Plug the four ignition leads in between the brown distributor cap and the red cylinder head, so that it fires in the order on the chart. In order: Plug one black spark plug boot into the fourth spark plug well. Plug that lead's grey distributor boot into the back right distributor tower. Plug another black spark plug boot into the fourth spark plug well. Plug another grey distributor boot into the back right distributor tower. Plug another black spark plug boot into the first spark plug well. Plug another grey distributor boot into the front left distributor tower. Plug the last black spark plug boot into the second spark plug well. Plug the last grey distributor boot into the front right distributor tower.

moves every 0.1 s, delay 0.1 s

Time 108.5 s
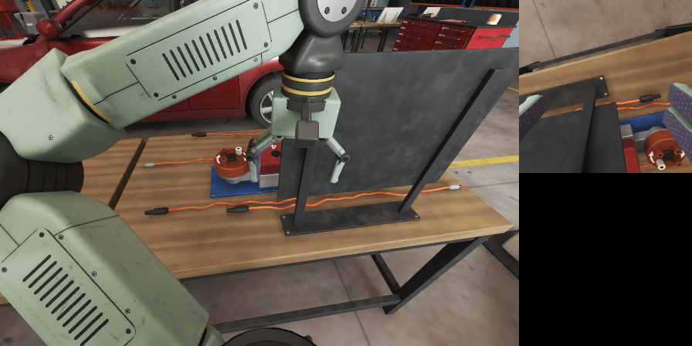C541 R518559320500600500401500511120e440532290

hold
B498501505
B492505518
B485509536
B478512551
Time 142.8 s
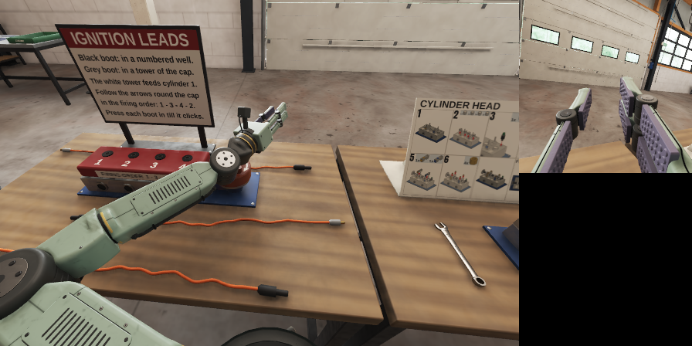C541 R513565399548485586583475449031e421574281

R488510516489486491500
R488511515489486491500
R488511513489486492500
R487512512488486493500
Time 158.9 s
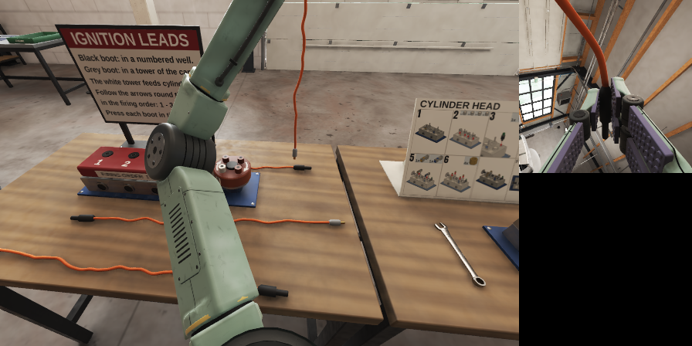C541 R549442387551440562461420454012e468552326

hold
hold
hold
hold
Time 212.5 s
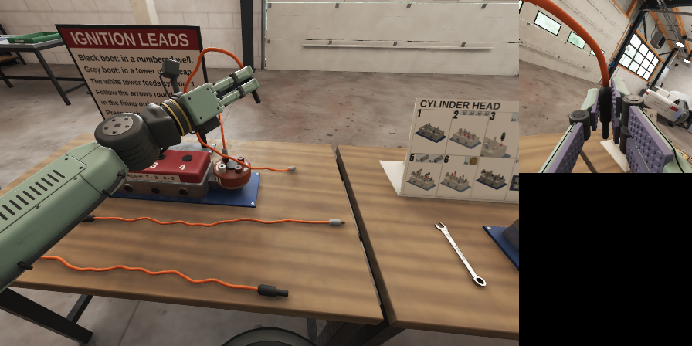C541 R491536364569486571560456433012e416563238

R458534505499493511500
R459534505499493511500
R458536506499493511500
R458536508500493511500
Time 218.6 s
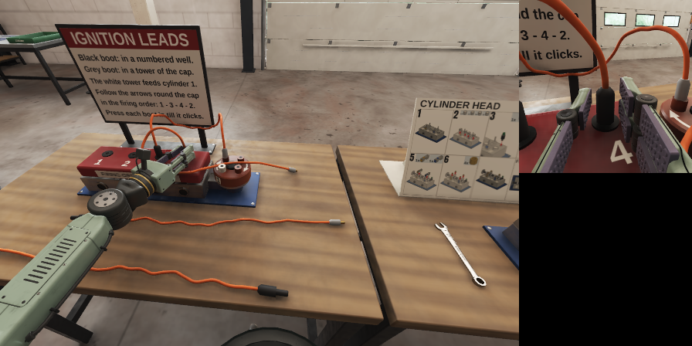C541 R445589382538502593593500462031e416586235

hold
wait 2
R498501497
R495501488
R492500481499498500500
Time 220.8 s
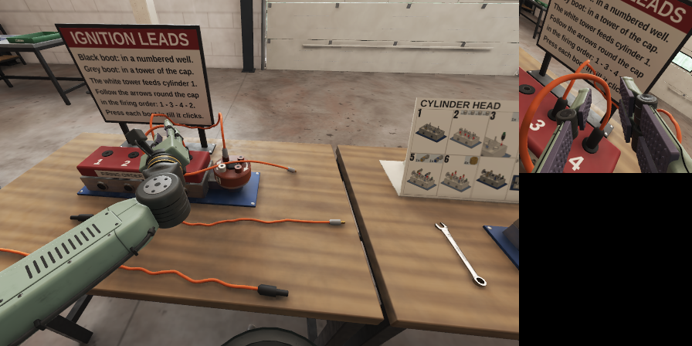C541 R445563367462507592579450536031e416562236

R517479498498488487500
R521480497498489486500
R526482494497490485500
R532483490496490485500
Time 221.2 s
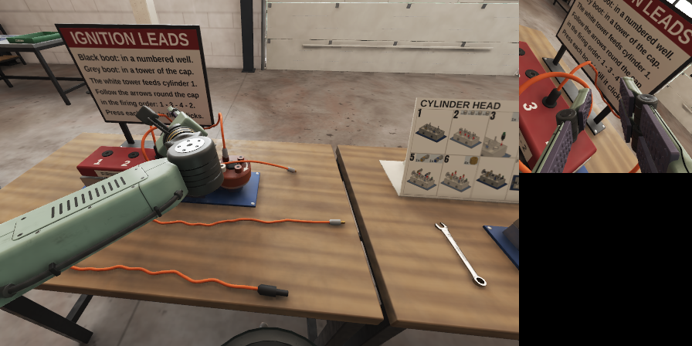C541 R454554365451520585560437549031e418551251

R537486488496492485500e513473537
R538489488496494484500e514477534
R535494490496495486500e513482531
R528497492496497489500e511488525
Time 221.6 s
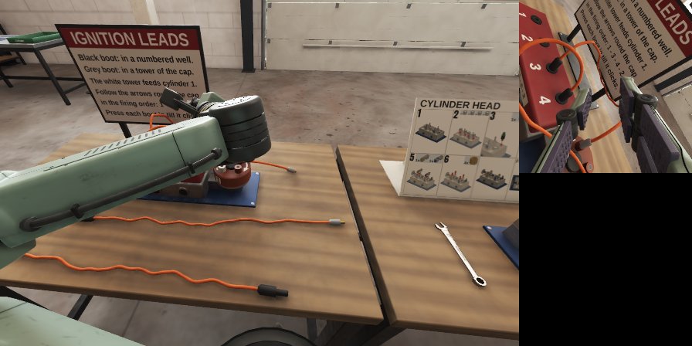C541 R469550360449536578540429558031e424542266

R521499496497498491500e508493518
R514500498498499494500
hold
hold
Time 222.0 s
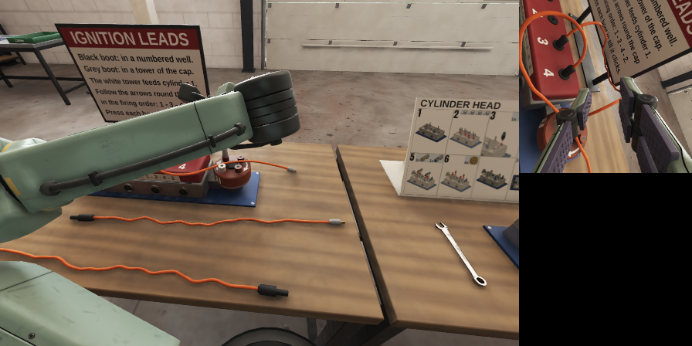C541 R475549358451542576532428561031e426539271

hold
hold
hold
R508508504499501498504
R517516508498502496500
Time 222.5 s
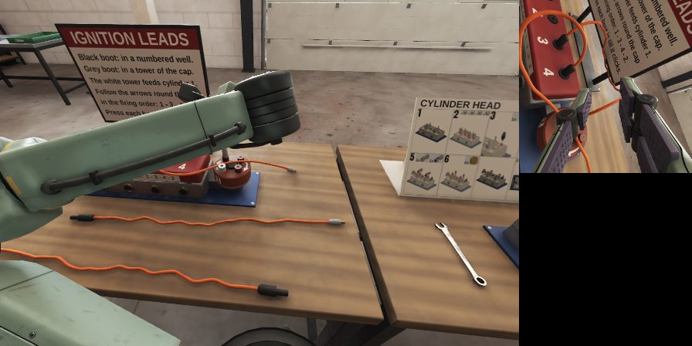C541 R476551359452543576532428562031e427540272

R527525511496503493500
R534531511492504490500
R539533510489504488500
R542533510487502488500e518504538
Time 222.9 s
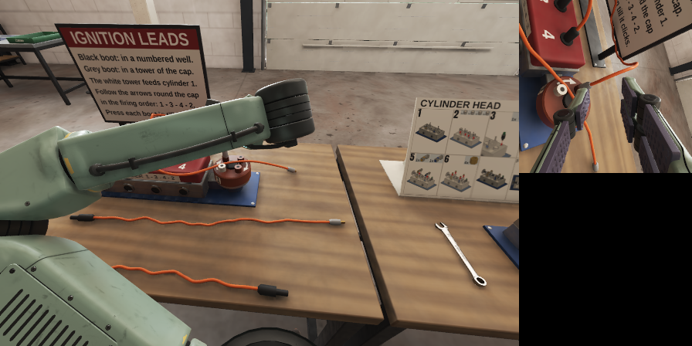C541 R490563364462557573525431568035e431543285

R545533510487500489500
R545532511487499491500
R545531512488498493500
R545530514490497494500
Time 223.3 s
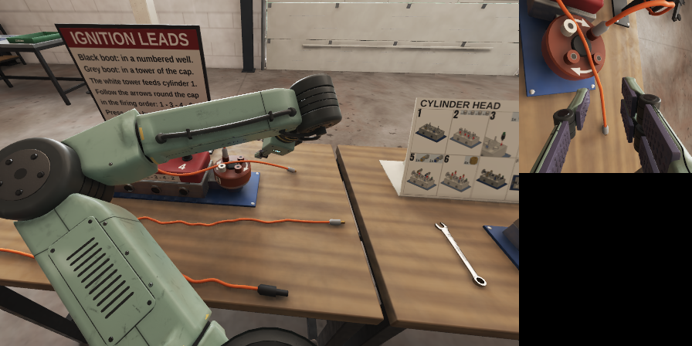C541 R509577369469574559515442580035e443544304

R544529516492495496500e540503538
R543528518493494499500
R541527521495493502500
R539528523496492504500
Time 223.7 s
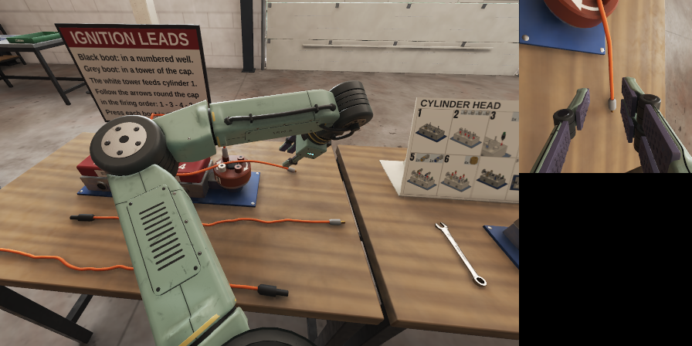C541 R527589376466581548507451587035e462546320

R534530527499491507500
R526529529501491509500
R513525524501492509500e542508516
R501519516501494508500e527499507
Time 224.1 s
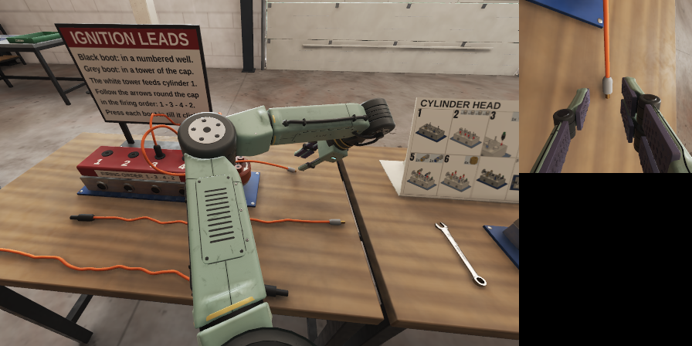C541 R539602387450577540500453589035e484551331

R493512510501495506500e515493501
R491510507501496505500e509496500
hold
R498501501
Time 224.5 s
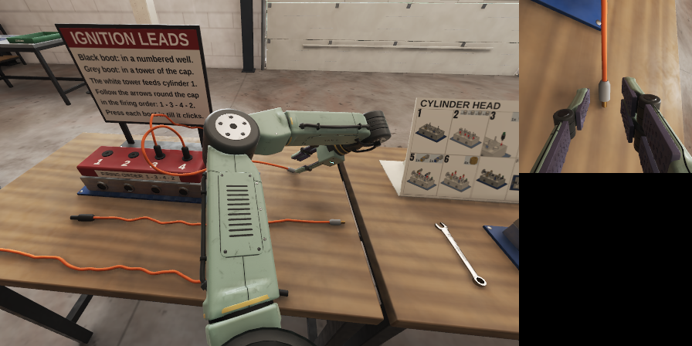C541 R536606390442572538498453588035e489549332

hold
hold
R495508503499500500496
R490516507499501500500
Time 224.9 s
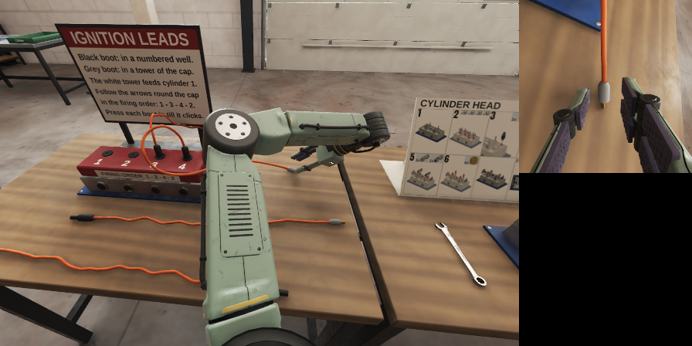C541 R535607391442572538499453588035e489550332

R487518509
R489515508
R492511505
R494508504
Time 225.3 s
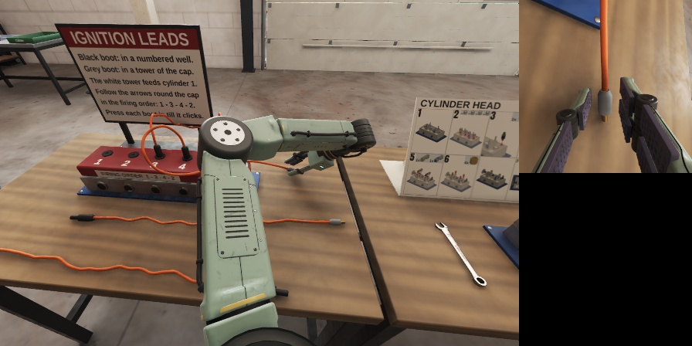C541 R531613394443573538499453588031e486553332

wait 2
R500500500
hold
R500500500500500500469
hold
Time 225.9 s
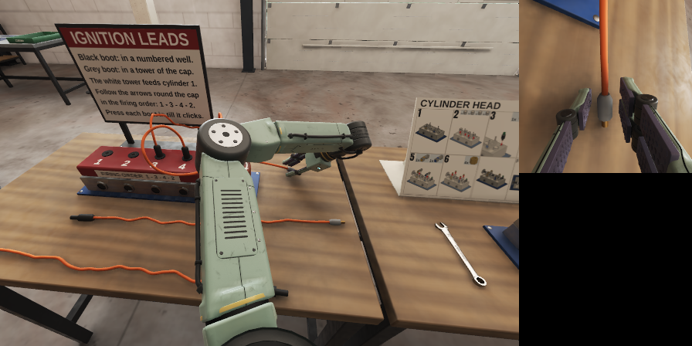C541 R530614395443573538499453588031e485554332

hold
hold
hold
hold
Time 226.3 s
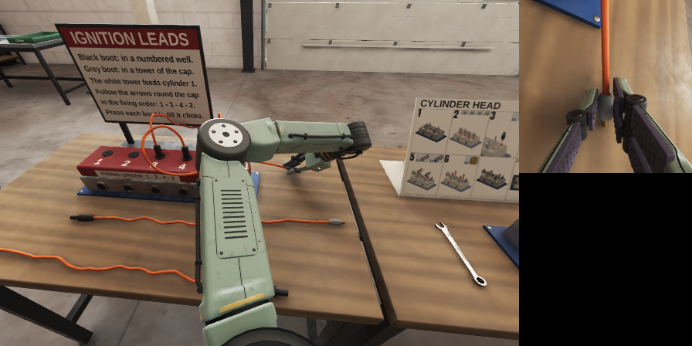C541 R530614395443573538499453588016e485554332

hold
hold
R500499500
R499492499
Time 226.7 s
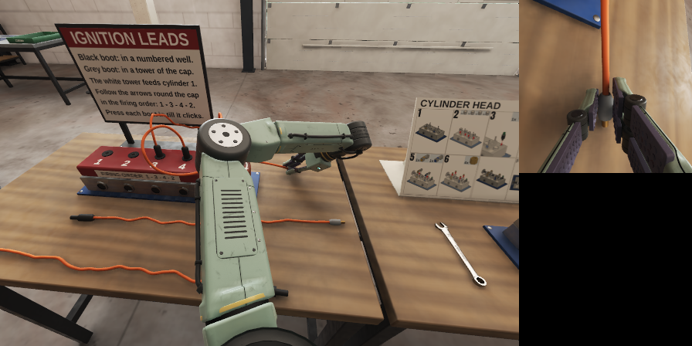C541 R530614395443573538499453588015e485554332

R500484499500501499500e497489496
R508474502501505496500e495484494
R518466505502509493500e494483493
R525463506504512490500e492483492
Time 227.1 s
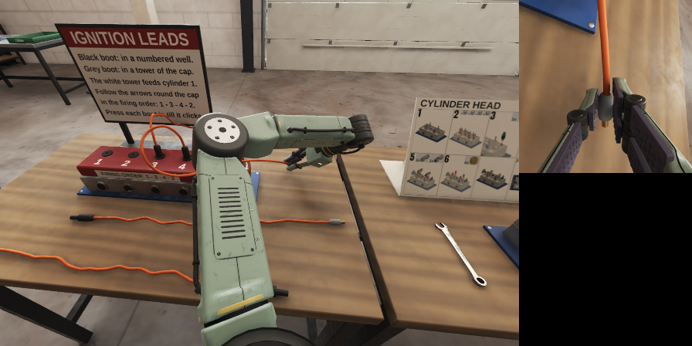C541 R532606395447574542502452588015e483548330

R528463507505514489500
R530461508506515489500
R530462507506516489500e489498496
R527462507507516490500e488507499
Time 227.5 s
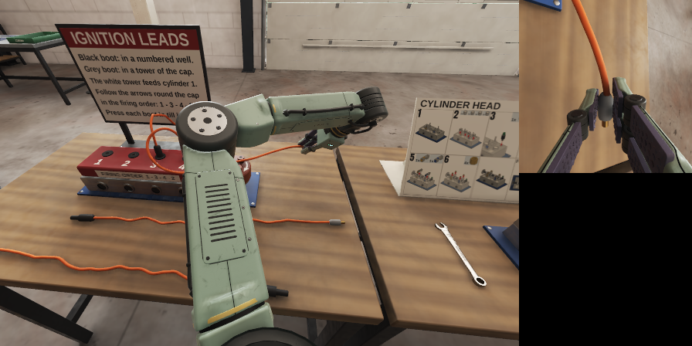C541 R544590398469577556511445583015e480544327

R526461507508516490500e489504498
R526459506508515491500e491505499
R525457504509515491500e492509501
R522458503510515492500
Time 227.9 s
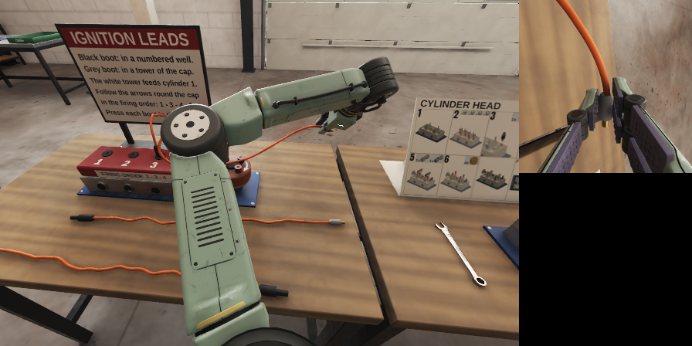C541 R556573401494573568521434573015e476547327

R519456503511516493500
R515454501512516494500
R510454498512515495500
R503455495513514497500e481496490
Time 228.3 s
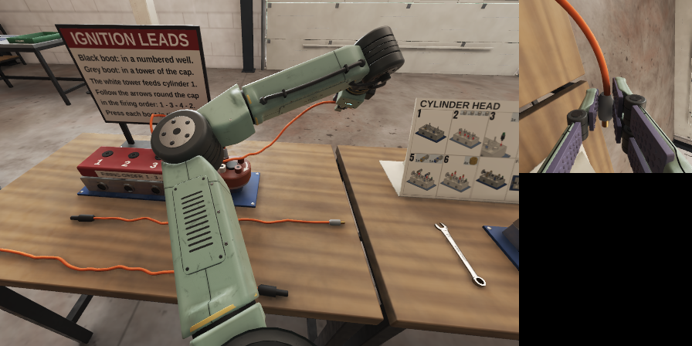C541 R563554401518561577529421555015e471547325

R495457493514513500500e477496487
R487458491516511502500e473498485
R481460489516510503500e471499483
R477463487516509505500
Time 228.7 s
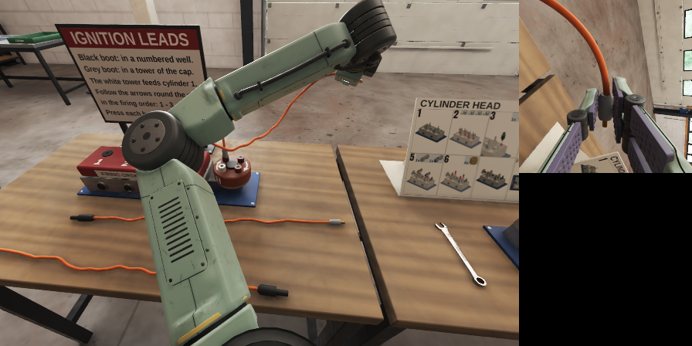C541 R560535398532543584537412531015e460546319

R473465485517507507500
R470469484517505509500
R469474484516504510500
R467480485515503511500
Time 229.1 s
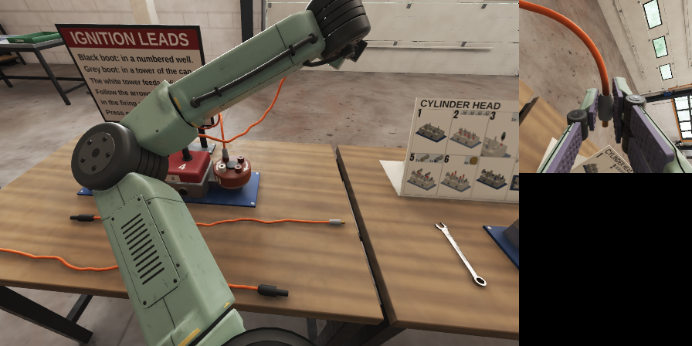C541 R548521391537526589549413506015e448546310

R465484485515501512500e470503471
R465491486514500513500
R464498486513500514500
R461510489512500515500
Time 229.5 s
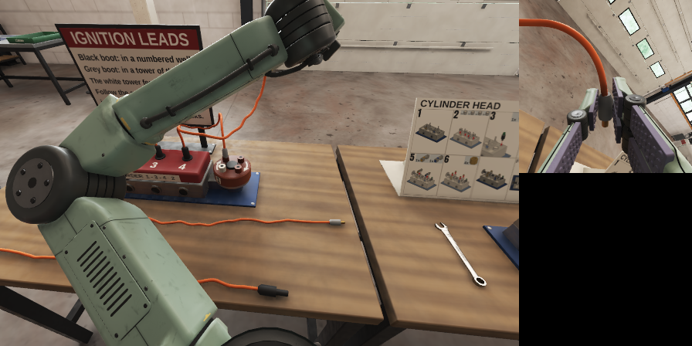C541 R533515384535513593564425486015e435550297

R461521492511499516500
R464532495509499515500
R466540497507499515500
R468545498505499515500e479528466
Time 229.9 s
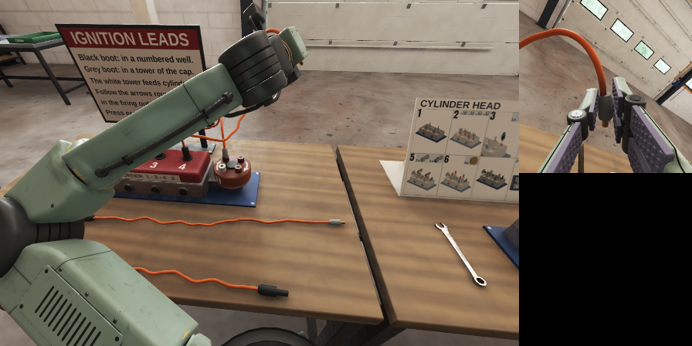C541 R517525381532506595580444477015e423562283

R470546499504499514500e483525466
R472548500503499513500e486526468
R472550500502499513500e489529470
R474549500502500513500e492526471
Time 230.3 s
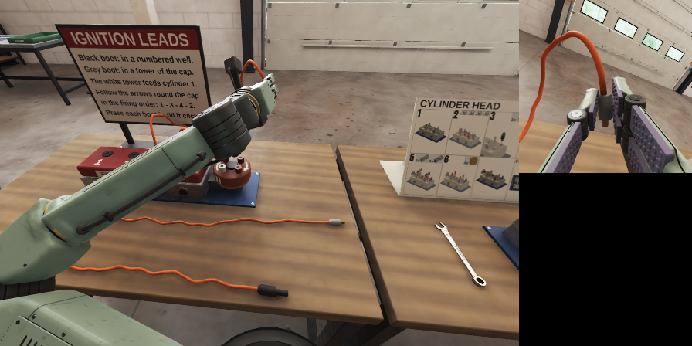C541 R504546380529506595590463475015e417574270

R475549500502500513500
R475550499502499513500
R477550499502500513500
R482543500503501512500
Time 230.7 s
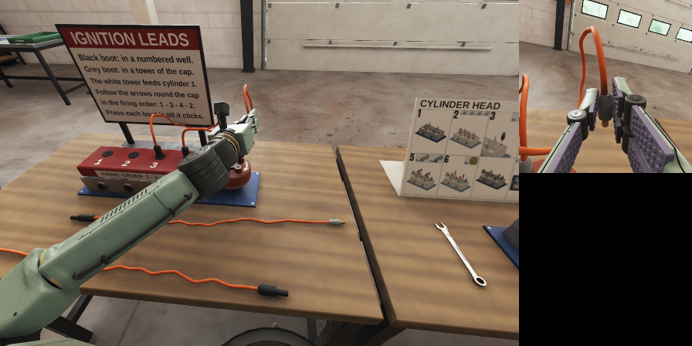C541 R493567380527508596595482475015e415585257

R486536501504501511500
R490526502504501509500
R494516502503502506500
R497508501502501503500
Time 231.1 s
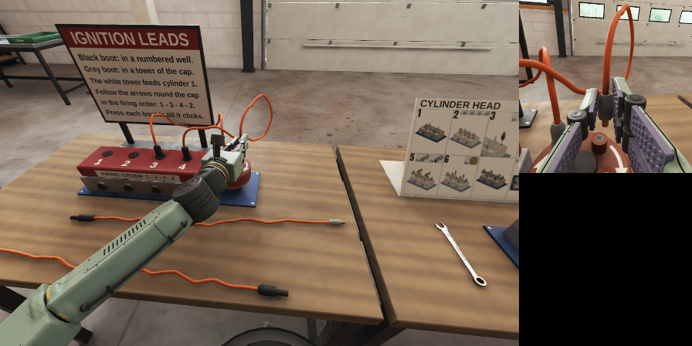C541 R488581381528507596596498472015e416593251

hold
hold
hold
hold
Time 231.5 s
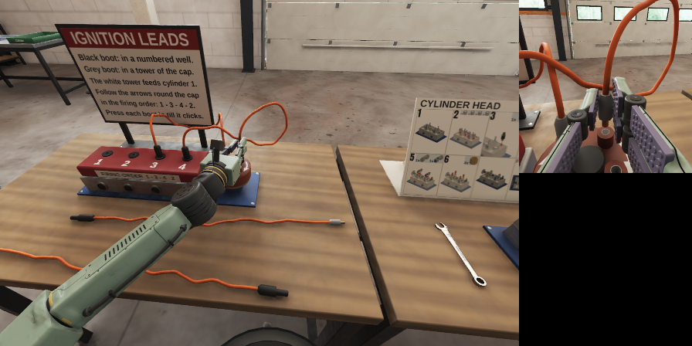C541 R487582381528506596596500472015e416594251

hold
hold
hold
hold
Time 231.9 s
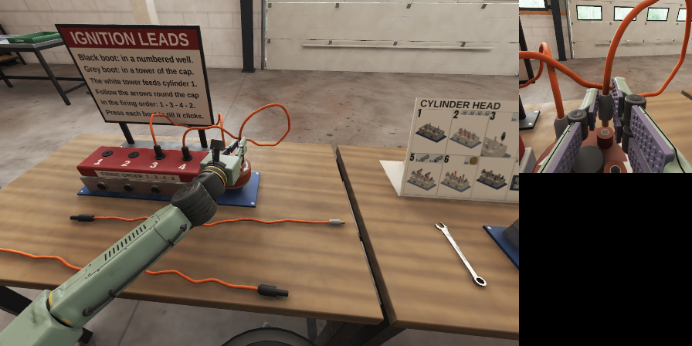C541 R487582381528506596596500472015e416594251

hold
hold
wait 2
R500501500
R500503500499500499500
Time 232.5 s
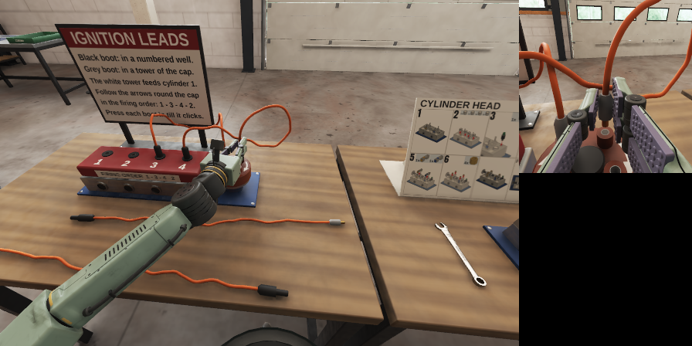C541 R487582381528506596596500472015e416594251

R500505500
R500505501498500500500
R500505501
R500505500
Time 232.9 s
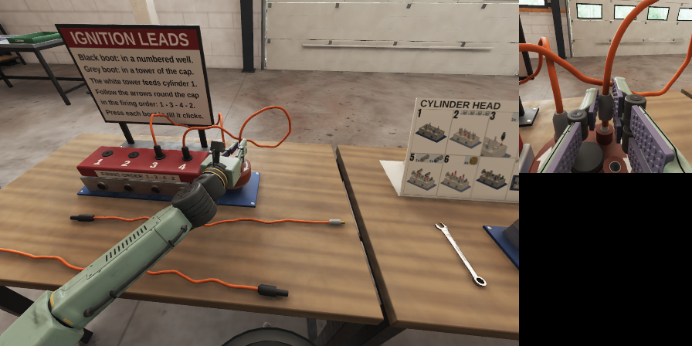C541 R487584381528508596596499472015e416593251

R499505500
R500505500
R500506500
R500507500499500500500
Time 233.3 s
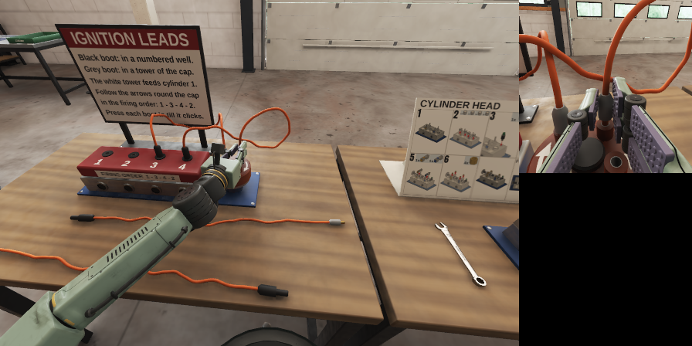C541 R487586381528508596596499472015e416596251

R500508501
R500507501498500500500
R500509501
R500510501
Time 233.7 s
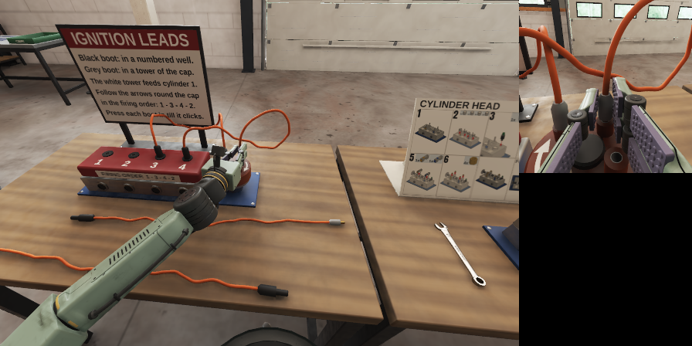C541 R487587381528508596596499472015e416596251

R500512501
R500510501
hold
R500507501498500500500
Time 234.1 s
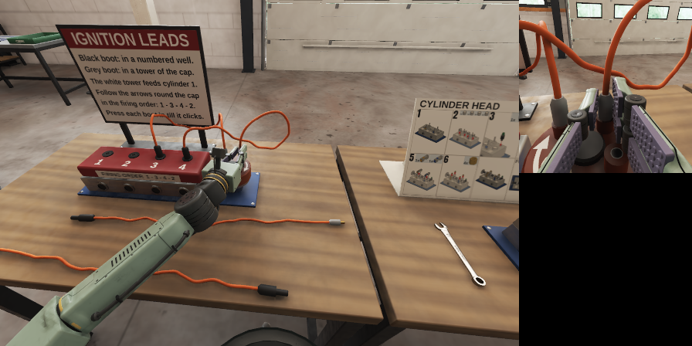C540 R487588381528507596596499472015e417598251

R500505501e500501500
R500503501
R500501500499500500500
R500499500
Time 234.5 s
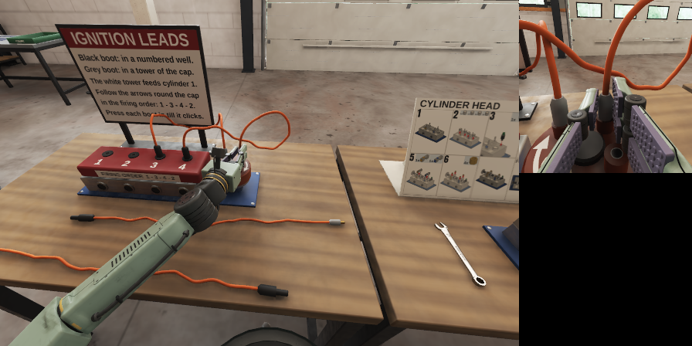C541 R487588381528507596596499472015e417599250

R500498500
hold
hold
R500498500
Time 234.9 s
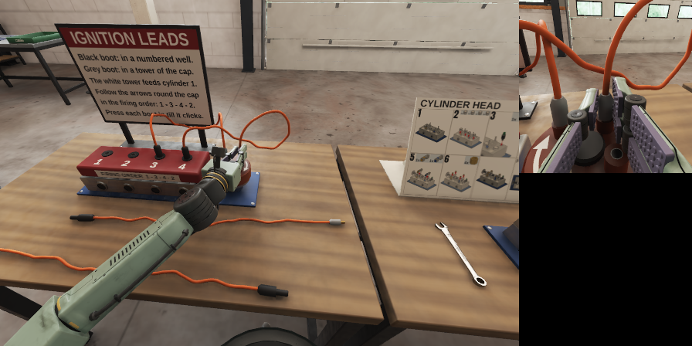C541 R487588381528508596596499472015e417597250

R500500500500500500500
hold
hold
hold
R500500500500500500516
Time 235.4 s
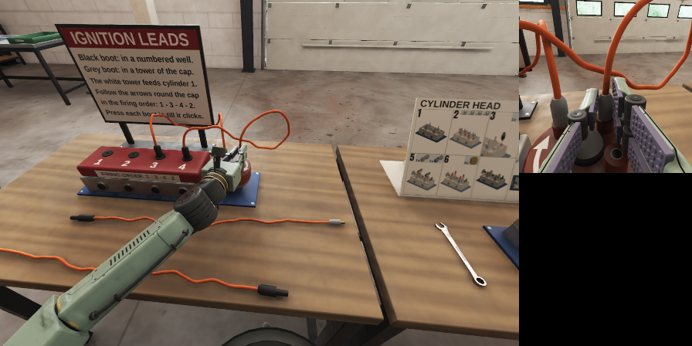C541 R487588381528508596596499472015e417597251

R500499500
R500498499
hold
R500500500
